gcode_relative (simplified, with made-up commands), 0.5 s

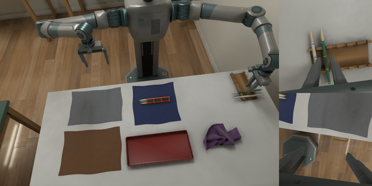R 363 -374 1073, 0 0 -100, 0 -100 0, 128. L 601 588 930, -1 -1 -100, -100 0 1, 27. Base. Camera 1136 -133 1934, -51 1 -86, 11 99 -6

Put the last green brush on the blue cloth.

T1 G91 G1 X0.0 Y0.3 Z0.1
T2 G91 G1 X0.5 Y8.0 Z-26.3
